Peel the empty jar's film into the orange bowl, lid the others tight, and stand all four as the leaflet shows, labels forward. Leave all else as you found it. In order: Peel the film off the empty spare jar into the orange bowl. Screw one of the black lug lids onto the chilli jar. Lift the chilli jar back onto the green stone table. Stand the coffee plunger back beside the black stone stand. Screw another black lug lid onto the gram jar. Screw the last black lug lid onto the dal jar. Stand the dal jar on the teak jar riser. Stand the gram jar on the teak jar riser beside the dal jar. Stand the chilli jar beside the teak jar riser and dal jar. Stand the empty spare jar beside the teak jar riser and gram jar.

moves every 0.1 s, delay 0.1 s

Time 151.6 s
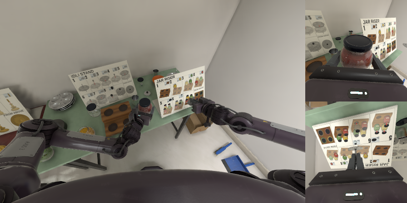C552 R560628356477552582404500474003e628558252 L487629346525528593597500474087e397588283 E497551

B507498484
hold
hold
hold
hold
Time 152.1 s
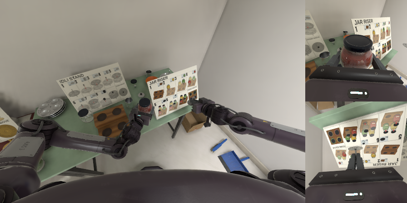C552 R560628356477552583404500474003e628558252 L487629346525528593597500474087e397588284 E497551

hold
hold
hold
hold
hold
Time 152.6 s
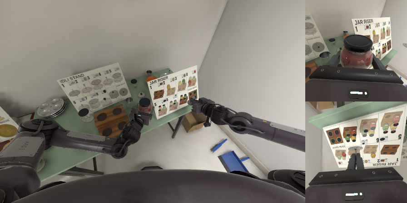C552 R560628357477552582404500474003e628558252 L487629346525528593597500474087e397588284 E497551

L497512497
L495527497
L494534497
L494536496
L494538495e509513496
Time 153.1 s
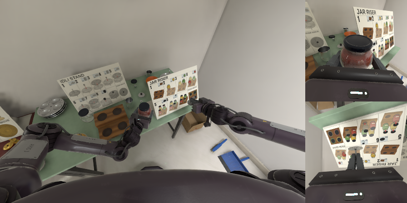C552 R560628357477552582404500474003e628558252 L486642346525528593597500474087e399592282 E497552

L494538496e510513497
L494537497e510514495
L494534496e510513494
L495524496e508510496
L497515498e506507498
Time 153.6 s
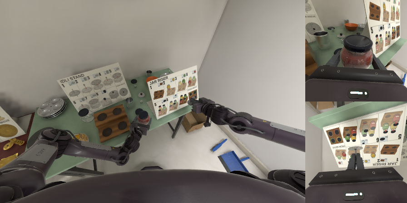C552 R560628357477552583404500474003e628558252 L483662344525528593597500474087e404600279 E497551

L498510499e505505499
L499508499500500500523
hold
hold
hold
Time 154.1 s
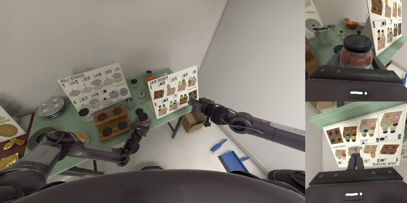C552 R560628357477552583404500474003e628558253 L482667344525527593597500474092e406602279 E497552

hold
hold
hold
L499500498
L499500499
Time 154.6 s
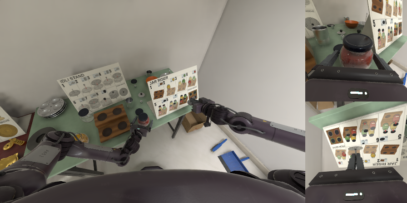C552 R560628357477552583404500474003e628558253 L482667344525528593597500474110e406602279 E497552

hold
hold
L497487491
L495473484e483495490
L494464482e479494487
L495460483e479494486
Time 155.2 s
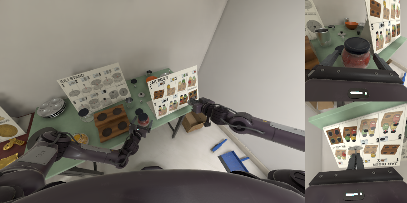C552 R560628357477552583404500474003e628558252 L482663341525528593597500474110e402601276 E497552

L496464487e483494489
L496473493500500499500
L496481508495499499500
L495487520489499499474
L495494519486498499500e484471509
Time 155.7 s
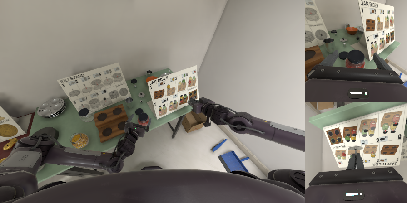C552 R560628357477552583404500474003e628558253 L480645337524531592597499475110e393596273 E497552

L496499512485498499500e487475507
L497501509486498499500
L496501509486498500500
L496501509486498500500
L496502509485498500500
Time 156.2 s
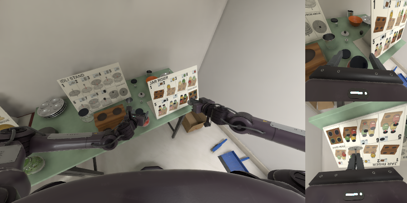C552 R560627357477552583404500474003e628558253 L478644346521554581598491480084e386584274 E497552

L496503509485497500500
L495503508485497501500
L496503508485497501500e516507515
L496503509484497500500e520499524
L495505513480495501500e529490536
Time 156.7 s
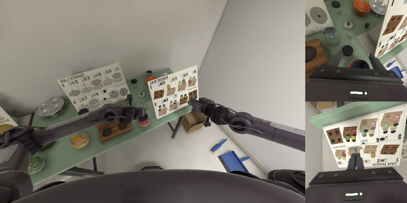C552 R560627357478552583403500474003e628558253 L476645352517574565599487489084e390587277 E497552

L493508516474493503500e538488542
L493509515472492504500e543481543
L494513511473491504500e544474540
L494514510475491505500e548471536
L494520509478493505500e550475528
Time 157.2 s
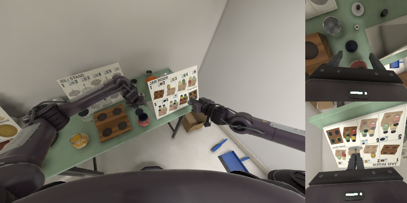C552 R560628357478552583403500474003e628558252 L473650360507596527599490509084e409579297 E497552

L495529508483494504500e552483520
L495534506490496503500e545492512
L496533504
L497524501
L498511498500500500500
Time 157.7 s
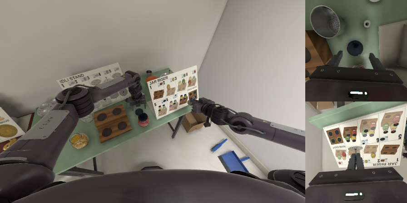C552 R560628356477552583403500474003e627558252 L471666364500600500598500519084e431572306 E497551

hold
hold
L499499499
hold
hold
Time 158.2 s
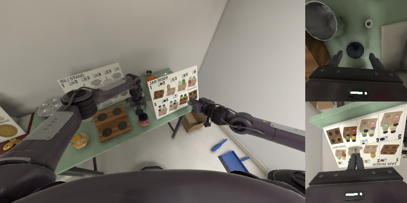C552 R560628356477552583404500474003e628558252 L471669364500600500598500519084e433574306 E497552

L497507498
L496514498
L498515498
L499512499
L499507499
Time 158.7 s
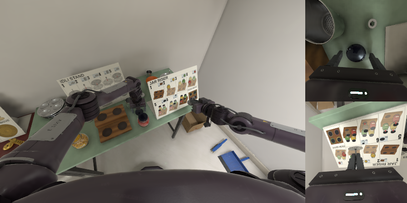C552 R560628356477552583404500474003e628558252 L470674364500600500598500519084e435576306 E497552

hold
hold
L499499498501500500460
L499499498500500500460
L499499498500500500460
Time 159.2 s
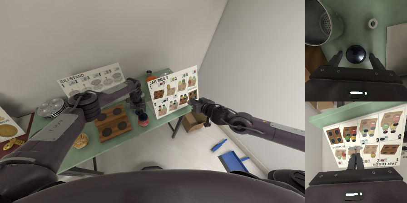C552 R560628356477552583404500474003e628558252 L470676364500600500598500519083e436577305 E497552

L499499498500500500460
L499499498500500500460
L499499498500500500490
L499495498500500499490
L499479498500500499490
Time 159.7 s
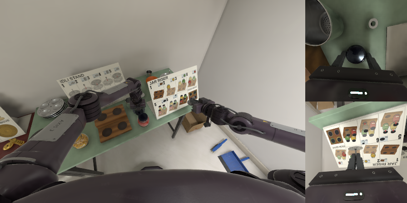C552 R560628356477552583404500474003e628558252 L470676364500600500598500519064e436577305 E497552

L499461498
L499450498
L499447498e489472505
L499451498e493467505
L499460498e498471504
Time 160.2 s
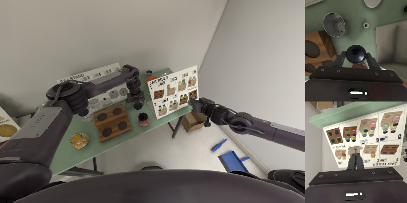C552 R560628356477552583404500474003e628558252 L470653364501600501598499519064e427567307 E497552

L499477499e502483502
hold
L499500498
hold
hold
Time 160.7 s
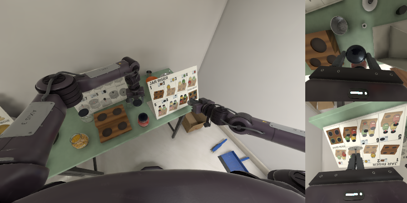C552 R560628356477552583404500474003e628558252 L470645364500600500598500519064e425559308 E497552

hold
R499499498
R498499498
hold
R499499498
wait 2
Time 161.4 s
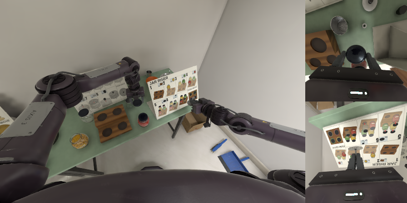C552 R560628356477552583403500474003e628558252 L470645364500600500598500519064e425559308 E497552

B500502501
B499507504
B497515507
B495524511
B493532516
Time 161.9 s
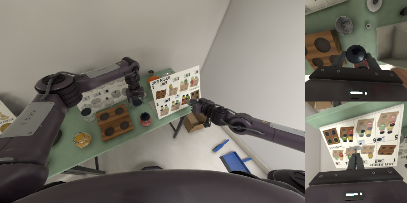C552 R559628356477552582404499474003e627558251 L469645364500600500598500519064e425559308 E497551

B492539519
B491545522
B490551525
B488556527
B487559529
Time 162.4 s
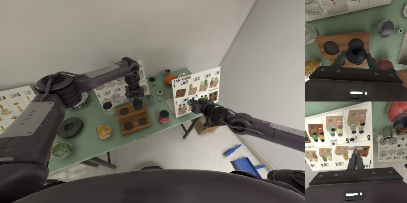C552 R559628356477552582404500474003e630558251 L469645364500600500598500519064e428559309 E497551

B486562531
B486565532
B486567533
B486567533
B486566533
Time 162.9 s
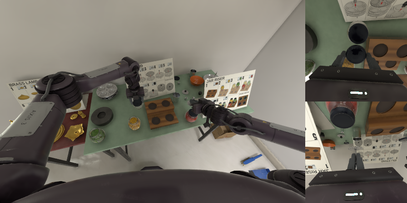C552 R559628356477552583404500474003e632558251 L470645364500600500598500519064e430559309 E497551

B486565532
B486562531
B487559529
B489554526
L500499499 B490549523
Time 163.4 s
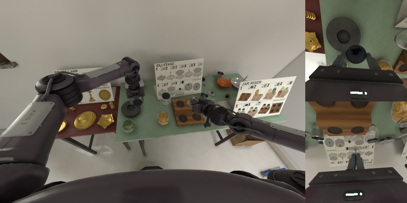C552 R560628356478552583403500474003e632558251 L470645364501600500598499519064e430559309 E497552

B491543521
B493536518
B495528515
B496521511
B497514507
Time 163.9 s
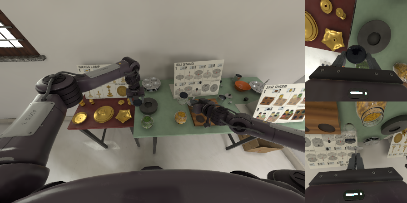C552 R560628356478552583403500474003e629558252 L471645364501600500598499519064e427559308 E497552

hold
hold
hold
hold
hold
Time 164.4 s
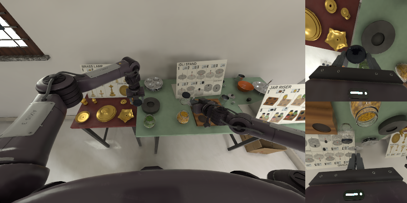C552 R559628356477552583404500474003e627558252 L470645364500600500598500519064e425559308 E497552

hold
hold
hold
hold
R486501499500504500500
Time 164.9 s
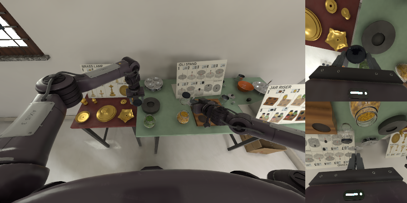C552 R560628356477552583404500474003e628558252 L470645364500600500598500519064e426559308 E497552

R472503498499508500500
R461505498499511499500
R455507499499512499500
R455510499499514500500
R458515498498514500500e462543545
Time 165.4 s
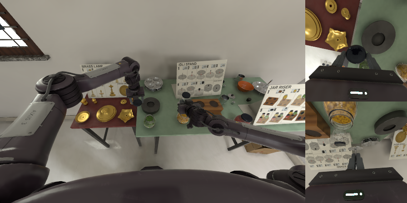C552 R542631356493553584400500491003e622573264 L470645364500600500598500519064e425559308 E497552

R466523496498511500500
R475530497500506500500
R485535497
R493537498500501500500
R498538498
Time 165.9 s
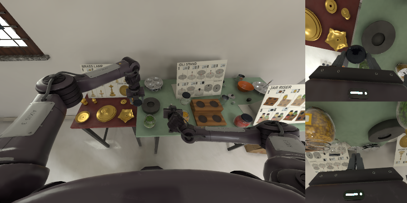C552 R528647355504555583400500505003e604588283 L470645364500600500598500519064e426559308 E497552

R499539497500500500500e487514502
R499536498e487512502
R499531499
R499522498
R499512498
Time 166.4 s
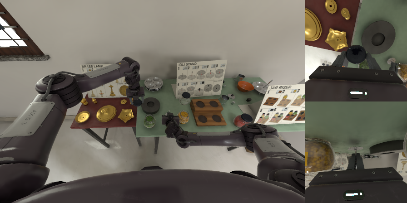C552 R528667355505555583400500506003e597596284 L470645364500600500598500519064e426559308 E497551

R500508498
R500506499500500500527
R500503499
hold
hold
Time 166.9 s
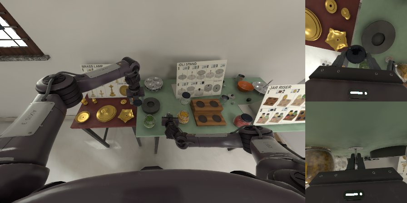C552 R528671355505555583400500506014e595598283 L470645364500600500598500519064e426559308 E497552

hold
hold
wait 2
R498489490
R498479481
R497473476e504490507
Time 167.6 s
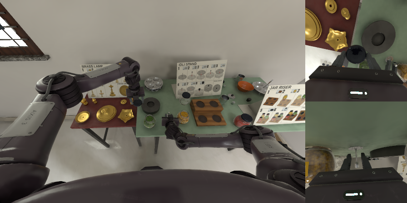C552 R528670353505555583400500506030e596597283 L470645364500600500598500519064e426559308 E497552

R496471475501498497500
R491475478500489484500
R487480482499479469500e482482530
R487486488502470463500e489480524
R488491493505464463540e508490501
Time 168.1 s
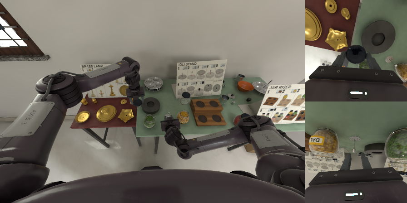C552 R524656342503555583403523488030e593590293 L470645364500600500598500519064e426559308 E497552

R488493494507462463540e520500484
R487493494510462463540e521500482
R486494494513462463540e518497486
R485495495515463463540e515493491
R484495496517464464540e511492494
